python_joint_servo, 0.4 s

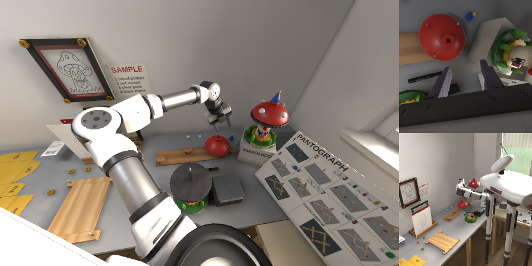R joints -69 108 91 102 64 63 -67, 772 70 987, 25 -31 -92, 54 -74 40, 56. Torso joints 618. Base. Head 18 43. Camera 249 26 1416, 70 23 -68, 31 -95 0
arm.servo_j([-1.199, 1.888, 1.587, 1.788, 1.120, 1.103, -1.173])
arm.gripper.move(0.056)
torso.move(0.618)
base.move(0.000, 0.000, 0.000)
head.move(0.313, 0.745)

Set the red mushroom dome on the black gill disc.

arm.servo_j([-0.959, 1.919, 1.769, 1.561, 1.173, 1.283, -1.158])
